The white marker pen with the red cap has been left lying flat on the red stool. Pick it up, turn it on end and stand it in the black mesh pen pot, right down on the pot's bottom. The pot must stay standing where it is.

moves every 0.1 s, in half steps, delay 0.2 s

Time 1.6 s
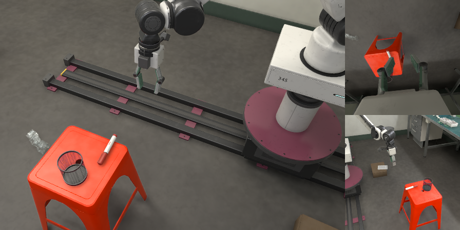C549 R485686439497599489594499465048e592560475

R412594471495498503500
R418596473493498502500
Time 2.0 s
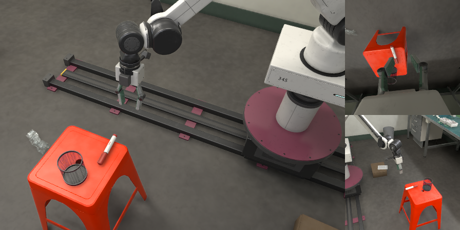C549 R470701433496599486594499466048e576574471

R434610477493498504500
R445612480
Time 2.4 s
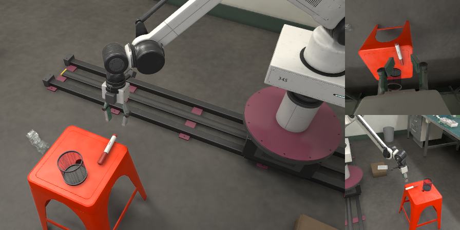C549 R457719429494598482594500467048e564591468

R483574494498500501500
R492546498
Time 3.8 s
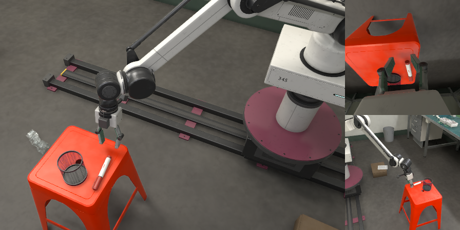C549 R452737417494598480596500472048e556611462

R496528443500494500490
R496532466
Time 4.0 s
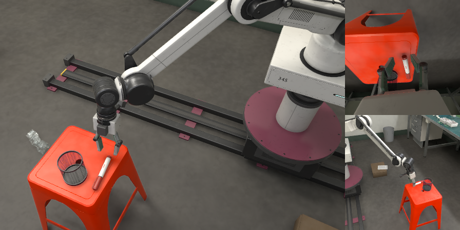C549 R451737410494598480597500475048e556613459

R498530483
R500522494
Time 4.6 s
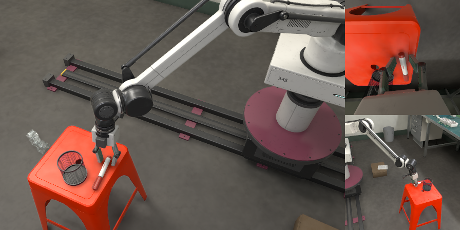C549 R450743404495598480597500476038e555621455

hold
hold
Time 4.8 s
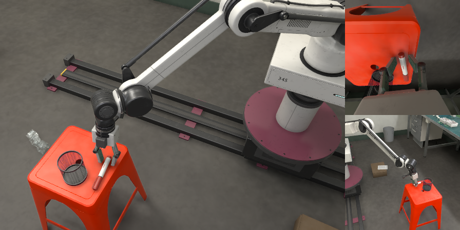C549 R450743404495598480597500476031e555621455

hold
hold
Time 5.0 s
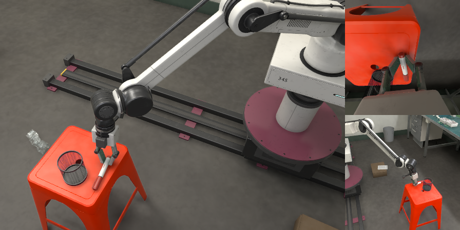C549 R450743404495598480597500476017e555621455

hold
hold
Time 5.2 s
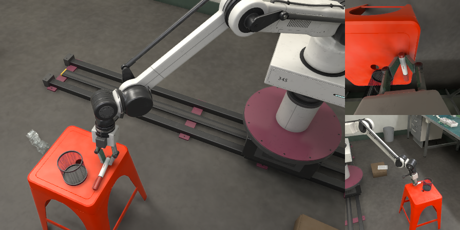C549 R450743404495598480597500476016e555621455

R500486500503496503500
R499472502509492506500
R498458501518486511500
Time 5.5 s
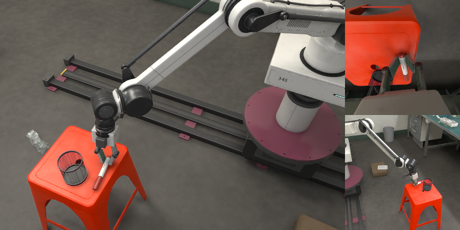C549 R450743404495598480597500477016e555621455

R498454501525480515500
R496450501530476518500
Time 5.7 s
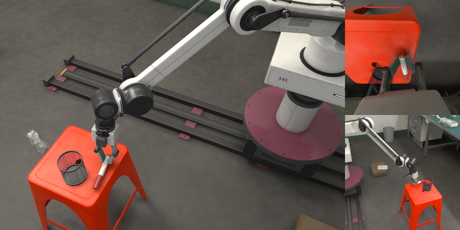C549 R450740404493598483598503479016e555619454

R496450499534472521500
R494448500534472521500
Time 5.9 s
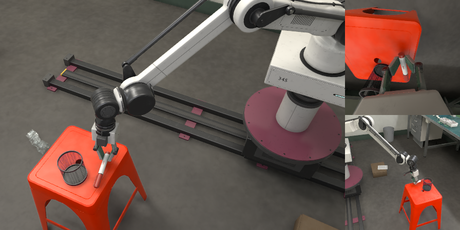C549 R450737404490599490599509486016e557616453

R494450498534472521500
R492448498534474521500
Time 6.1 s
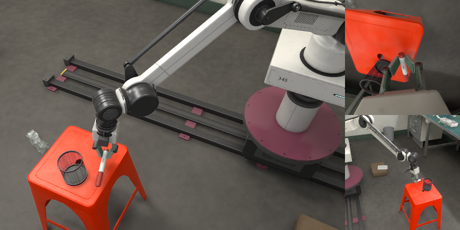C549 R450732404484599498599515495016e559613451

R490450497534474521500
R490448497534472521500
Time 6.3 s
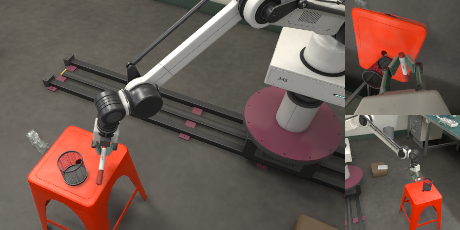C549 R449728404478597506598521505016e561610448

R488450497534472521500
R489450495534472521500
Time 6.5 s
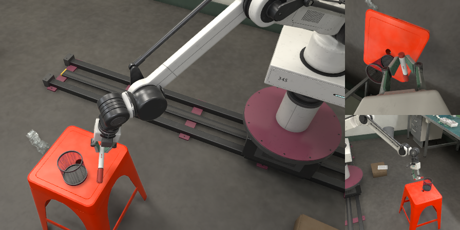C549 R448724404472595514595526515016e564607446

R487450495534474521500
R487450495534474521500
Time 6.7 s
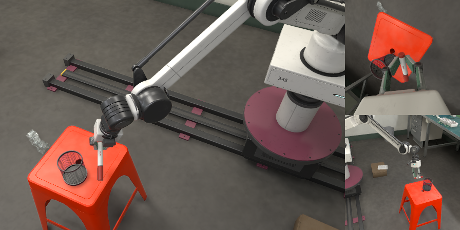C549 R447719404465591520592530525016e566605444

R486450492534472521500
R484450492534472521500
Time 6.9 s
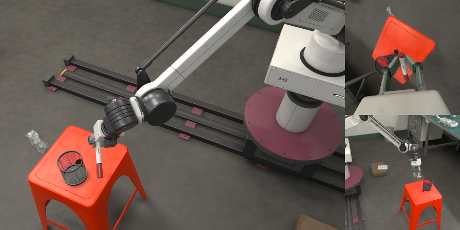C549 R446715404458587526588532536016e567603443

R484450490534472521500
R482452489534474521500
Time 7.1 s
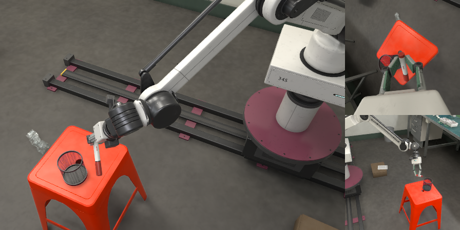C549 R445711403450581530582533546016e569601441

R480452489534474521500
R479452486534472521500
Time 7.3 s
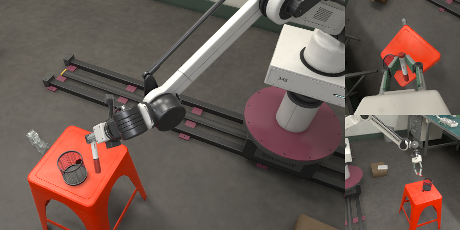C549 R444707402443575534576533556016e571600440

R477454484534472521500
R475456483534472521500
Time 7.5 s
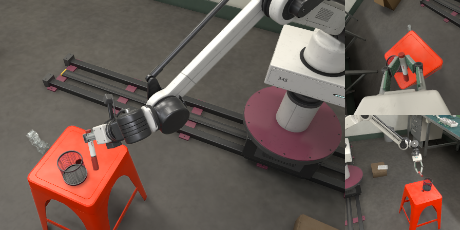C549 R442703401436568536570532564016e572599438

R473458483534472521500
R470460480534472521500
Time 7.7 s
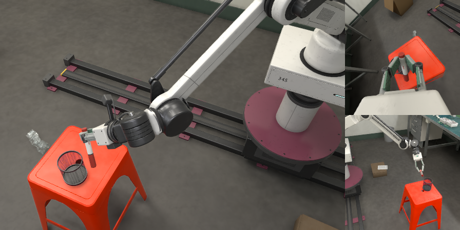C549 R440699400429560537562529573016e573599437

R469462477534472521500
R465470475534472521500
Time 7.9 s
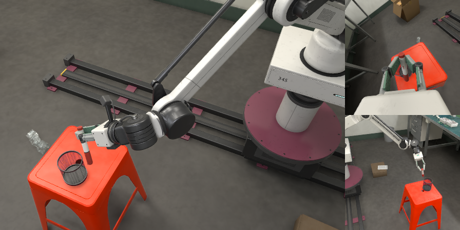C549 R437695398423552536554525581016e573599436

R464476472531472523500
R460484469531472523500
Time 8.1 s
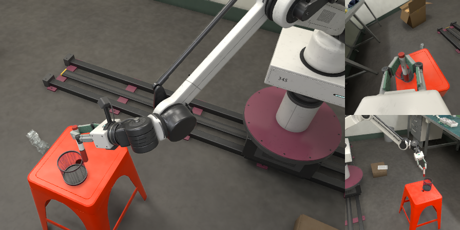C549 R435692396417544534546519587016e573600436

R460490469532474521500
R465498475528478518500
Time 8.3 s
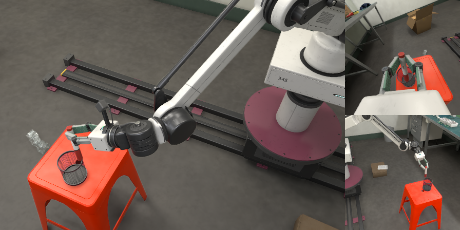C549 R432690394412535531538513592016e573602435

R474502481521482514500
R485504488514488510500
